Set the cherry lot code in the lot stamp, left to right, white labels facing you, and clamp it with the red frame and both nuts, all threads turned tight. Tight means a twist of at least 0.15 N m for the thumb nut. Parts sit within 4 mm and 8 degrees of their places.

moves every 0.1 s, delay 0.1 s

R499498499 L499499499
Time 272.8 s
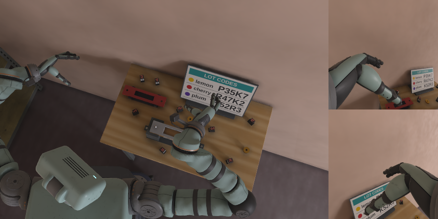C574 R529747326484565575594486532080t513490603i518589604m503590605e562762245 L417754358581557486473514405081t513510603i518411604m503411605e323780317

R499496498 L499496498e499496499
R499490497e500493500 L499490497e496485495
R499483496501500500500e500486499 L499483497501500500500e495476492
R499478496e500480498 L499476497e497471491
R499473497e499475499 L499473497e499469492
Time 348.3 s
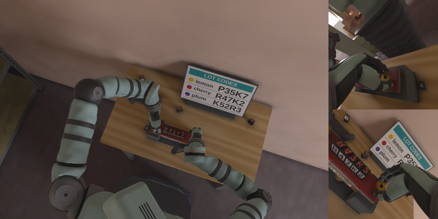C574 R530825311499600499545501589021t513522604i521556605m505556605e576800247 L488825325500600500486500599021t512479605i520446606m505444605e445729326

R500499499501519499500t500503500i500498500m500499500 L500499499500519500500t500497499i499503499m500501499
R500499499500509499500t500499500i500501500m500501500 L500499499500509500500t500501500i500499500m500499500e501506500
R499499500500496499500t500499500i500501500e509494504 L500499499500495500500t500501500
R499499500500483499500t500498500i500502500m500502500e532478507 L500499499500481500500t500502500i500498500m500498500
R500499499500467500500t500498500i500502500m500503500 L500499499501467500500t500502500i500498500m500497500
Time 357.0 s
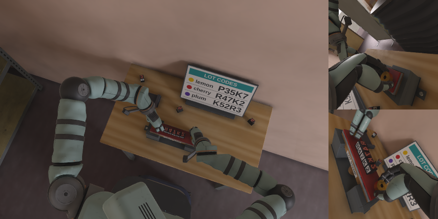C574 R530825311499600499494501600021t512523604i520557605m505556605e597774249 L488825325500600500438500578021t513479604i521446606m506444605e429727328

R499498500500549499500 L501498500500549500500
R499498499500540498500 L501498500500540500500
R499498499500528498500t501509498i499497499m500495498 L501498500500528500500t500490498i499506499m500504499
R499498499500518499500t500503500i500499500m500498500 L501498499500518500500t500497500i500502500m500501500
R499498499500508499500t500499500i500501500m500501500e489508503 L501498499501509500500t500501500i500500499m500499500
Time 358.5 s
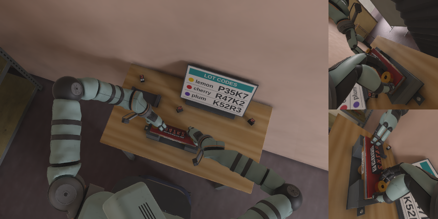C574 R530826311501600500441501581032t512517605i520562605m505562606e601767249 L489825325500600500407500537034t513484605i520437605m506438605e425725328

R501498501500452501500 L499499500501454499500
R501498501500452500500 L499499500501454500500t500499500
R499497500500451501500 L499499499501453500500
R498497499500449501500 L500498499501452500500
R498498499500449501500 L500498499501451500500e515519503
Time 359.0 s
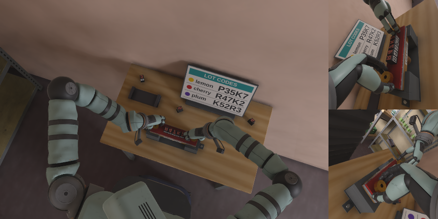C574 R530825311500600500400500501032t513517605i520562605m505562606e598758259 L489825325500600499414499449033t513484605i520438605m506438605e420725327

R499498500500449500500 L500499499501451500500e524517503
R499498499500454499500 L500499499501457500500
R499498499500461499500t500502500i500499500m500497499 L501498499501464500500t500497500i500501500m500502500e527508500
R499499499500478499500t500506500i500495500m500494499 L501498499501479500500t500494500i500504500m500505500
R500499498500497499500 L501498499501497500500
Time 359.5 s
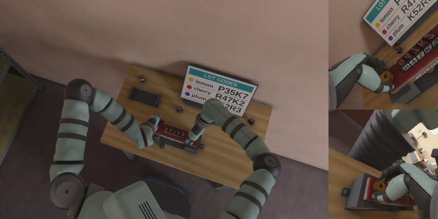C574 R530825312499600500431499427031t513517605i520561605m505561605e584760273 L489825325500600499476499403031t513482605i520438605m506438605e431733329

R500499498500511499500t500505500i500495500m500495500 L501499499501511500500t500495500i500504500m500505500
R500499499500521500500t501500500i500495500m500496500 L500499499501520500500t500500499i500504500m500505500
R500499499500533500500t501502499i500499500m501500500 L500499500500531500500i500504500m500501500
R500499499500544500500t501507498i500498499m500499499 L500499500500542500500t500498499i500501500m500501499e474487499
R500499499500549500500t501512497i499497499m500497498 L500498499500548500500t500491499i500501500m499502499
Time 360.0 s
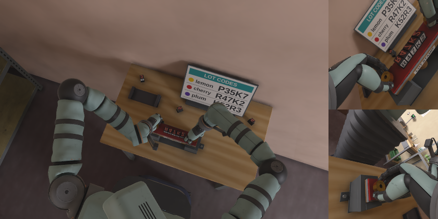C574 R530825312500600500409500458024t512520605i520556606m505556605e588761269 L489825325500600500443500418024t513481604i520444605m506443606e426732329

R500498499500550500500t502514497i499495499m500495498e524491474 L500498499500549500500t501486497i499502499m499505498e486482497
R500498499500550500500i499495499 L500498500500548500500t501485497i499504499m499506498
R500499499500549500500 L500498500499548500500
R499499498500546501500i499494498e511499484 L500498500499546500500i500504499
R498498497501545501500e506522480 L500498500500545500500t500487497
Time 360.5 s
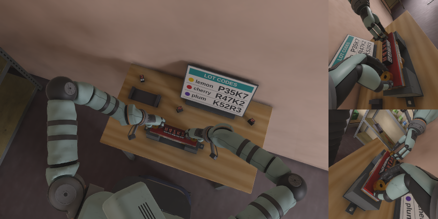C574 R530825311501600499412502548021t512522604i520557605m506556605e600755257 L489825325500600500400500495021t514478605i520444605m505444605e420724327

R499498498501547501500 L501498500500546500500
R499498499501550501500 L501498499500547500500t499487496
R499498499501551500500 L500498499500548500500
R498498499501551500500 L500498499500549500500
R499498500501551500500 L501498499500549500500
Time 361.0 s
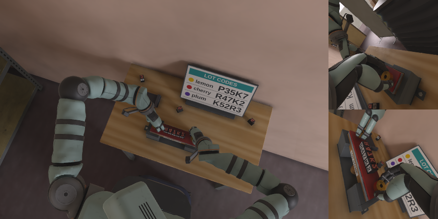C574 R530825311499600499484501599021t511522604i520557605m506556605e599771250 L488825325500600500433500574021t513477604i520444605m505444605e429725328

R499498500500551499500e465535516 L501498499500549501500
R498498499500545499500 L501498499500543501500
R498497499501534499500 L501498499500533500500
R499497499501523499500t501506498i500497499m500497499 L501498499500522500500t499494498i499503499m500503499
R499498499500514499500t501500500i500499500m500499500 L501498498500514500500t500501500i500501500m500501500
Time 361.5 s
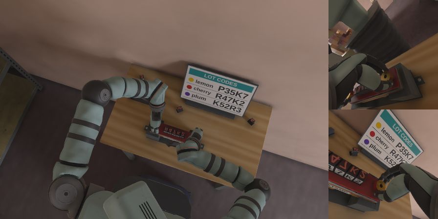C574 R530825311499600500559501581022t512522604i520557605m506556605e582789255 L489825326500600500502500600021t514477604i520443605m505444605e445730326

R498498500500502499500t500499500i500501500m500501500 L500498498500503500500i500499500m500499500
R499498499500489499500t500499500i500502500m500502500 L500498499500489500500t500501500i500498500m500498500
R499498499500475500500t500498500i500503500m500503500e527476500 L500499499500474500500t500501500i500497500m500497500
R499498499500460500500t500497500i500503500m500503500 L500499499501460500500t500502500i500497500m500497500
R499498499500451500500t500497500i500503500m500503500 L500498499500452500500t500504500i500497500m500496500
